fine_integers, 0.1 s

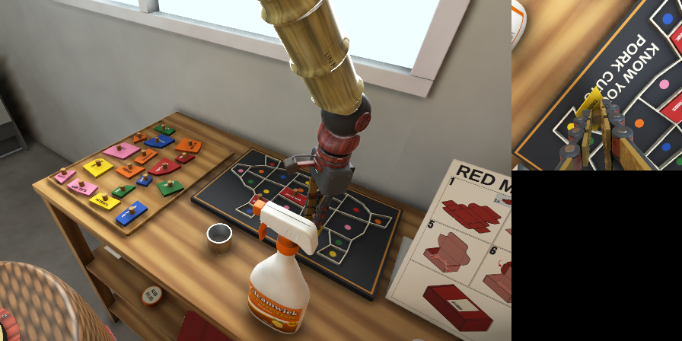R 647 -100 950, 0 1 -100, 55 83 1, 10. Base. Camera 216 -310 1450, 57 54 -63, 72 -69 6
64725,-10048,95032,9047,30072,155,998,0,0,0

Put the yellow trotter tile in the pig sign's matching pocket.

65782,-15010,94446,9817,29784,51,21,-8,-9,-1
